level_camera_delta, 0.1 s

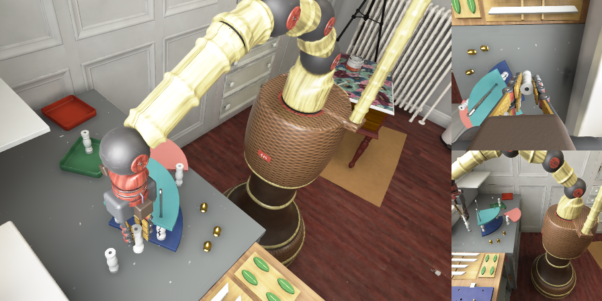R -115 670 374, 1 100 0, -64 1 -76, 23. Base. Camera 1628, 10 70 71, 99 -14 0

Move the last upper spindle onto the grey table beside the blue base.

R495559489499500500477
